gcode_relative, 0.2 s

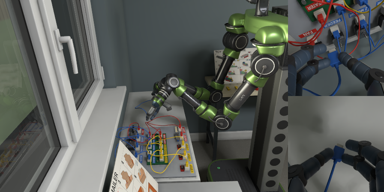R 596 -183 107, 14 -34 -93, -83 48 -30, 14, tips 0 -12 145, 12 23 146, -12 15 145. L 651 134 160, 52 5 -85, 37 89 27, 14, tips 0 12 145, 12 -23 146, -12 -15 144. Base. Camera 586 1323 877, 6 -90 -44, -100 -3 -8

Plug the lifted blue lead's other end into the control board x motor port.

T1 G91 G1 X17.3 Y34.6 Z11.5 A6.9 B-6.4 C-7.1 S0.0
T2 G91 G1 X15.1 Y36.9 Z-3.2 A0.1 B0.3 C0.3 S0.5
